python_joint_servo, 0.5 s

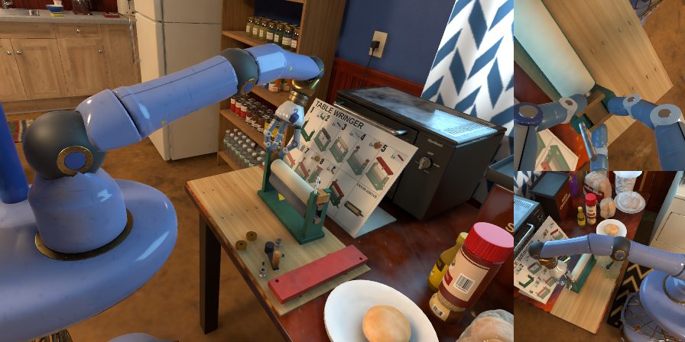R joints -11 70 27 35 -19 99 -92, 581 197 173, -37 -6 -93, -46 88 13, 27, tips 0 -23 146, 16 10 144, -20 11 146. Torso joints 557. Base. Camera 101 -522 606, 44 74 -51, 88 -46 9
arm.servo_j([-0.196, 1.226, 0.469, 0.612, -0.330, 1.733, -1.612])
arm.gripper.move(0.027)
arm.move_thumb(0.000, -0.023, 0.146)
arm.move_index(0.016, 0.010, 0.144)
arm.move_middle(-0.020, 0.011, 0.146)
torso.move(0.557)
base.move(0.000, 0.000, 0.000)

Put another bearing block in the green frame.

arm.servo_j([-0.193, 1.212, 0.470, 0.628, -0.328, 1.731, -1.608])
arm.gripper.move(0.035)
arm.move_thumb(0.000, -0.028, 0.146)
arm.move_index(0.019, 0.012, 0.145)
arm.move_middle(-0.023, 0.013, 0.147)
